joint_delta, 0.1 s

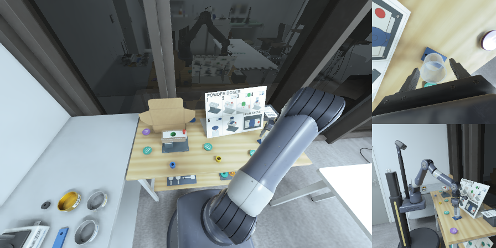R joints 48 51 68 0 62 -16, 424 -403 873, 0 1 -100, -53 -85 -1, 78. Torso joints 473. Base. Camera 20 145 1498, 67 -6 -74, -9 -100 0

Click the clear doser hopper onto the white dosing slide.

R500501498500502500460 B500500500
